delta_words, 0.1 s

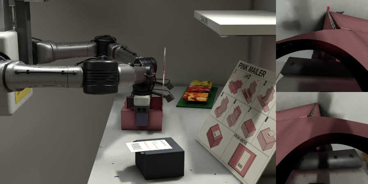R 13 470 1584, 0 100 0, -7 0 -100, 10. L 27 479 1793, 0 100 0, -7 0 -100, 9. Base. Camera 502, 0 22 98, 100 0 0

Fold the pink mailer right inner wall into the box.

R left 5 down 21 near 2 tipaway 0 close 2 L left 2 down 6 away 1 tipaway 0 close 1 B500500500
